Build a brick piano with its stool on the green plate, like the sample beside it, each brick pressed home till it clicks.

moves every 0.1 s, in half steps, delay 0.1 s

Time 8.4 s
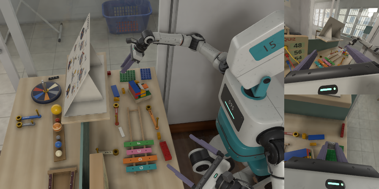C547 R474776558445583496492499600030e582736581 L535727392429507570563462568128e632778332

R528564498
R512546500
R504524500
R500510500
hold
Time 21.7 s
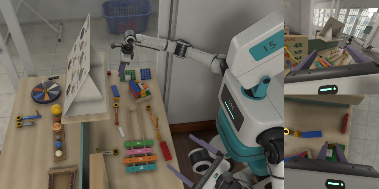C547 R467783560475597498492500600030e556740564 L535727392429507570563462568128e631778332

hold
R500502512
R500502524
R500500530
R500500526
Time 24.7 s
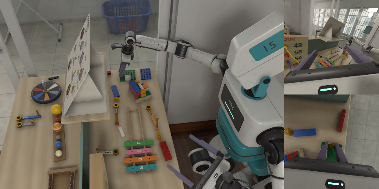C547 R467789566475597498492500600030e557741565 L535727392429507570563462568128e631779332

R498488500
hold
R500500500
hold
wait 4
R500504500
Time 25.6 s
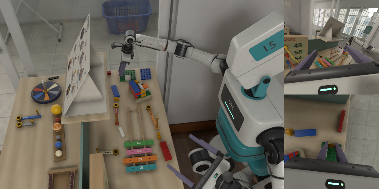C547 R467787566475597498492500600030e557741565 L535727392429507570563462568128e631778332

R500506500
R500506500
R500506500
R498506500
R498506502
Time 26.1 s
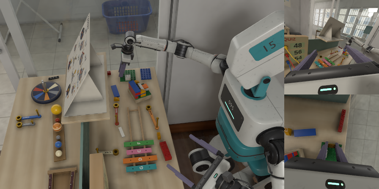C547 R467789566475597498492500600030e557741565 L535727392429507570563462568128e631778332

R502516500500500498500
R504526500
R504528500
hold
hold
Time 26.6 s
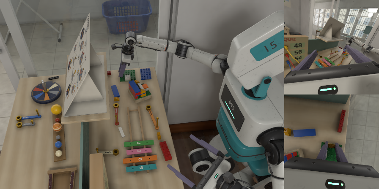C547 R467789566473596498492499600030e557742565 L536727392429507570563462568128e632778332

R502514500
R500500500498500496500
R500486500
R500474500
R500470500
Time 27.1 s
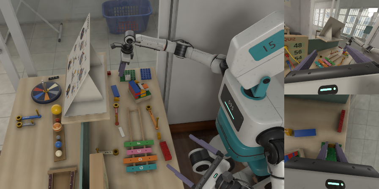C547 R467786566475597498492500600030e556740565 L535727392429507570563462568128e631779332

R500478498
R500488494
R502496488
R502500482
R502502478
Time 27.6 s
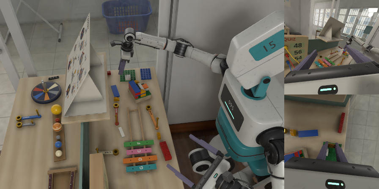C547 R467783564475597498492500600030e556739564 L535727392429507570563462568128e631778332

R502500480
R502500484
hold
hold
hold
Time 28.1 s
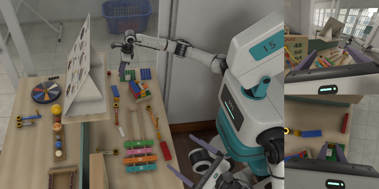C547 R467783561475597498492500600030e556740564 L535727392429507570563462568128e631778332

hold
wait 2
R498500512
R498500522
R498502526
R496504526
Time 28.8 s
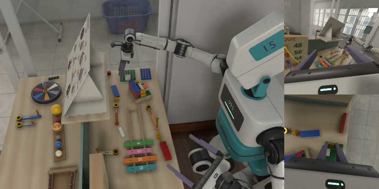C547 R467783564475597497492500600030e556739564 L535727392429507570563462568128e631778332

R498510516
R500516506
R500520502
R500518500
R500510500
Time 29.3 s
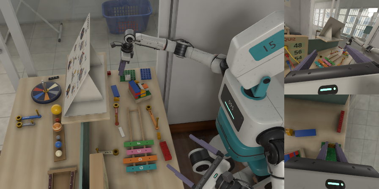C547 R467787567475597498492500600030e556740565 L535727392429507570563462568128e631778332

R500504500
hold
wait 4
R500502500500500502500
R500504500
R500504500
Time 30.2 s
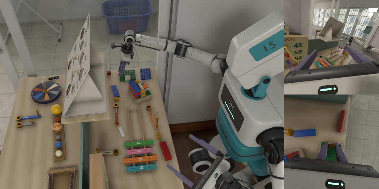C547 R467788567474597498492500600030e557741565 L535727392429507570563462568128e631778332

R498504500
R500504500
R500508500
R502516500
R502524500500500498500
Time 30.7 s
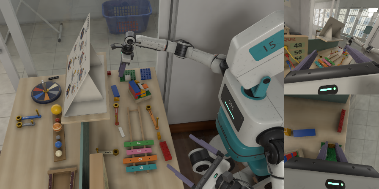C547 R467789567474597498492500600030e557741565 L535727392429507570563462568128e631778332

R502522500
hold
hold
R502510500
R500502500500500498512
R500500500
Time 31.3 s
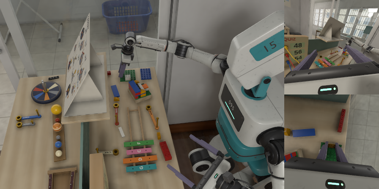C547 R467790566474597498492500600030e557741565 L535727392429507570563462568128e631779332

hold
hold
hold
hold
R502478500
R504460500
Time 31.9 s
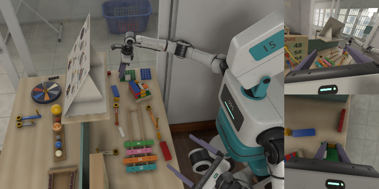C547 R467790566475597498492500600042e557741565 L535727392429507570563462568128e631778332

R504456496
R506462490e500496498
R512452474500500502500
R520442454500500504504
R530444436500500504500
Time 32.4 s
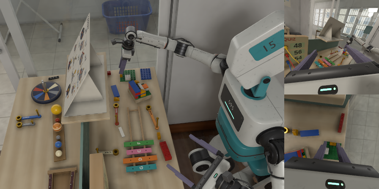C547 R469776562473596498492500600042e558738566 L535727392429507570563462568128e631778332

R538460420498498504500
R542478410498498504500
R544490404498498504500
R544496402498498504500
R546498400498498504500
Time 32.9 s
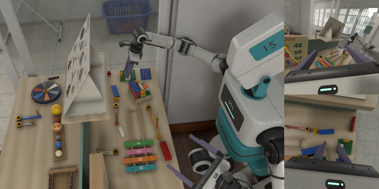C547 R480768539468595498491499600046e561740569 L535727392429507570563462568128e631778332

R546498400498498504500
R544498400498498504500
R544498400498500504500e480496484
R546496400498498504500e480482488
R546496402498498504500e474478482
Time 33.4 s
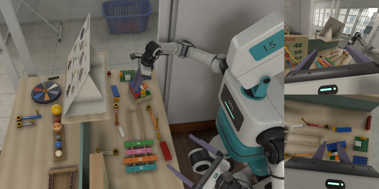C547 R492767512463593497490499600046e557740566 L535727392429507570563462568128e632778332

R544498402498498504500e464482468
R544498402498498504500e460476462
R546496402498498504500e458462458
R546496402498498504500e456454450
R546496402498498504500e454458440
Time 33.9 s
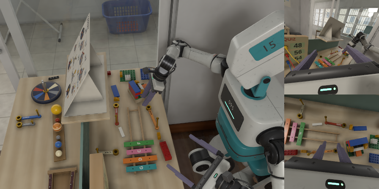C547 R505766485459591496489499599046e546731555 L535727392429507570563462568128e632778332

R544496402498498506500e456450434 Le498500500
R544498404498498506500e460448428
R542504410498498504500e466452424
R538514418498498504500e472468424
R528534440
